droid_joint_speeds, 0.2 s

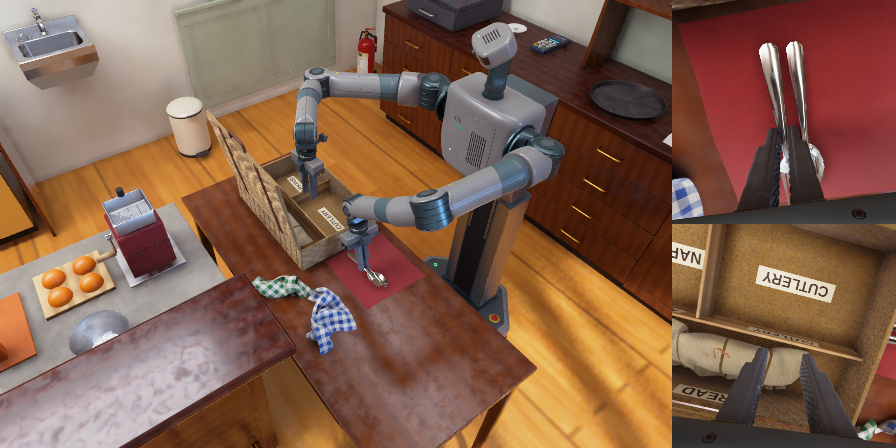R joints 86 52 -85 108 88 -92 50, 580 -302 200, -1 0 -100, -10 100 0, 36. L joints 93 1 -123 91 -87 69 -2, 546 -14 38, 0 21 -98, -100 0 0, 9. Torso joints 790. Base. Camera 1255 864 1403, -39 -58 -71, -82 57 -1

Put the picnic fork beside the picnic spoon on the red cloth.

[0.00, 0.00, 0.00, 0.00, 0.00, 0.00, 0.00, 0.72, -0.05, -0.02, -0.02, -0.04, -0.03, -0.02, 0.00, 0.95, 0.000, 0.000, 0.000, 0.00]
